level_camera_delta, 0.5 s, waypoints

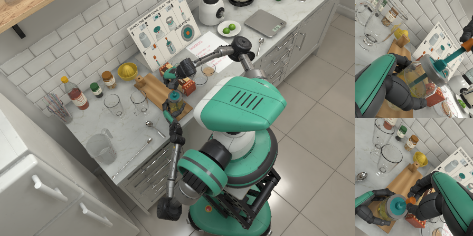R -160 1101 834, 0 100 1, -80 -1 60, 10, tips 15 34 124, 23 58 125, 6 58 125, -10 43 56, -22 41 51. L -159 1241 833, 44 8 89, 90 0 -44, 72, tips 15 -4 124, 21 -91 126, 4 -92 125, -13 -93 122, -27 -90 109. Base. Camera 2229, -11 85 51, 99 12 0

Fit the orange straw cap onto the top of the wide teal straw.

R500507500500500500490t502516494i499492497m500493497r500500500l501499500 L500500500500500499485t498460493i499518500m501511499r501505501l500504501
